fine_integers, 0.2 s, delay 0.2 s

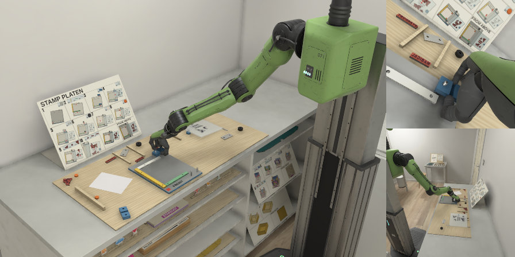R 391 -548 20, 1 1 -100, 21 -98 -1, 13, tips 17 27 106, 17 66 108, 7 45 63, -10 43 56. Base. Camera 1215 884 1067, -50 -72 -49, -82 57 2
39055,-54755,1963,-31188,-3235,-125,1343,1719,2721,10635,1736,6601,10766,666,4528,6289,-1003,4302,5558,0,0,0

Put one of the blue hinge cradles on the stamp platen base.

38980,-54691,1215,-31105,-3304,-287,0,1713,3108,10438,1853,5924,10503,668,4536,6290,-1001,4306,5550,0,0,-3
